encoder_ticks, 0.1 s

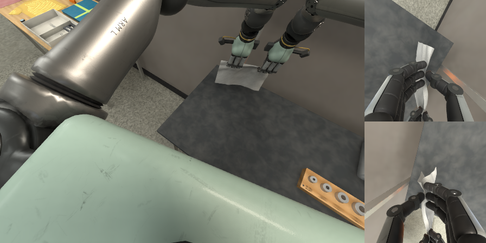R joints 110 14 -124 66 -60 20 -44, 723 -132 211, 24 5 -97, -96 -16 -24, 0, tips 0 -10 144, 23 6 146, 0 8 146, -23 7 145. L joints 107 -4 -118 55 -70 16 -20, 699 9 213, 25 5 -97, 96 15 25, 0, tips 0 9 144, 23 -6 145, 0 -9 146, -23 -6 145. Torso joints 802. Base. Camera 115 24 658, 41 17 -90, 39 -92 0
3301,2202,636,2794,1370,2274,1553,0,0,-10,144,23,6,146,0,8,146,-23,7,145,3267,2002,703,2679,1251,2235,1826,0,0,9,144,23,-6,145,0,-9,146,-23,-6,145,802,0,0,2048

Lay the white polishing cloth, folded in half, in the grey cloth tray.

3298,2194,629,2771,1375,2279,1538,0,0,-7,144,23,6,146,0,5,144,-23,6,145,3263,1993,699,2661,1257,2232,1825,0,0,6,143,23,-6,145,0,-5,144,-23,-6,145,802,0,0,2048
